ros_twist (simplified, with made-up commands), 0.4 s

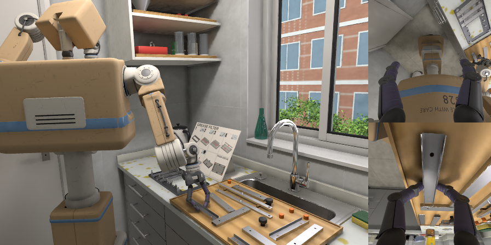R 49 -463 33, -25 -16 -96, 56 -83 0, 24, tips 0 -20 146, 0 21 146. L 284 14 504, 0 0 -100, 0 -100 0, 126, tips 0 75 146, 0 -74 147. Base. Camera -894 -419 552, 99 1 -17, 0 -100 -4

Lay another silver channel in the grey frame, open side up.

right_twist: {linear: {x: 0.088, y: 0.026, z: 0.077}, angular: {x: 0.00, y: 0.00, z: 0.32}}
right_gripper: {position: 0.009}
right_thumb: {thumb_x: 0.000, thumb_y: -0.017, thumb_z: 0.010}
right_index: {index_x: 0.000, index_y: 0.021, index_z: 0.014}
left_twist: {linear: {x: -0.001, y: 0.001, z: 0.000}, angular: {x: 0.00, y: 0.00, z: 0.00}}
left_gripper: {position: 0.126}
left_thumb: {thumb_x: 0.000, thumb_y: 0.000, thumb_z: 0.000}
left_index: {index_x: 0.000, index_y: 0.000, index_z: 0.000}
cmd_vel: {linear: {x: 0.000, y: 0.000}, angular: {z: 0.000}}
